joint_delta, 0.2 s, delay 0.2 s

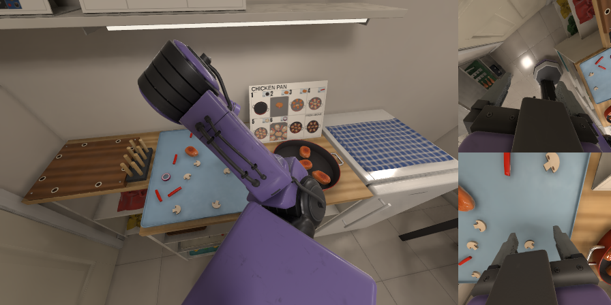R joints 136 -12 -46 119 71 -53 -28, 384 -457 87, 4 -4 -100, -57 -82 1, 75. L joints 151 44 50 78 -2 -135 75, 492 320 405, 0 0 -100, 0 -100 0, 94. Torso joints 749. Base. Head -54 49. Camera 96 -63 612, 39 -54 -75, -81 -58 0

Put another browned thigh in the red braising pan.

R450506589296413436622500 L499500500500500500500500 B500500500
